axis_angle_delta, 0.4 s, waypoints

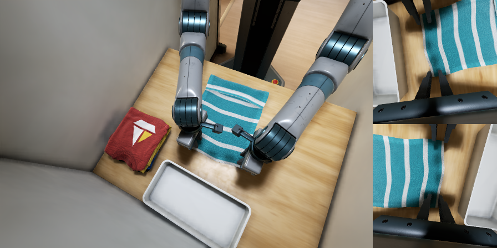R 630 -130 71, 6 4 -100, 99 -15 5, 23. L 647 50 76, 5 -14 -99, -99 15 -7, 22. Camera 789 -23 812, -27 -21 -94, -31 94 -12

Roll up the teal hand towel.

right position: 1.5 -1.8 -4.9; rotation: -0.02 1.00 0.00 5.5; gripper: 3.2
left position: 1.6 -2.3 -5.3; rotation: 0.73 0.68 -0.02 8.1; gripper: 3.3
